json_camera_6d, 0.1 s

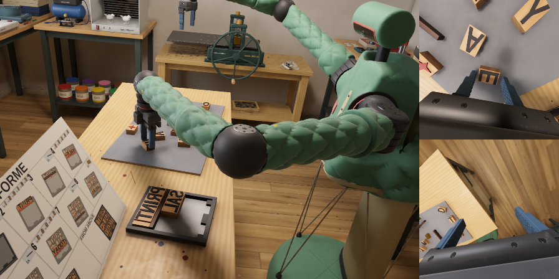R -113 -571 1757, -8 87 48, 39 -42 82, 110. L -217 3 1234, -8 87 48, 55 44 -71, 55. Base. Camera 652, 8 -87 -48
{"right": {"position": [-0.113, -0.571, 1.757], "rotation": [-0.918, -0.251, 0.307, 0.388, -0.415, 0.823], "gripper": 0.110}, "left": {"position": [-0.217, 0.003, 1.234], "rotation": [0.830, -0.210, 0.516, 0.551, 0.444, -0.707], "gripper": 0.055}, "base": [0.000, 0.000, 0.000]}

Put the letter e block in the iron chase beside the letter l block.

{"right": {"position": [-0.113, -0.571, 1.756], "rotation": [-0.918, -0.250, 0.307, 0.388, -0.415, 0.823], "gripper": 0.110}, "left": {"position": [-0.216, 0.003, 1.235], "rotation": [0.830, -0.202, 0.520, 0.551, 0.444, -0.707], "gripper": 0.038}, "base": [0.000, 0.000, 0.000]}
